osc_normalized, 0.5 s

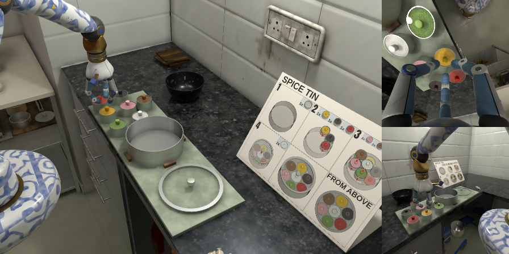R 461 243 105, 0 0 -100, -50 87 0, 27, tips 0 -21 146, 19 11 146, -19 11 146. Base. Camera 179 -788 766, 42 68 -61, 85 -52 0

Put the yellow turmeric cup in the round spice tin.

[0.011, -0.011, -0.107, 0.000, 0.000, 0.000, 0.61, 0.000, 0.000, 0.000, 0.000, 0.000, 0.000, 0.000, 0.000, 0.000, 0.000, 0.000, 0.000]
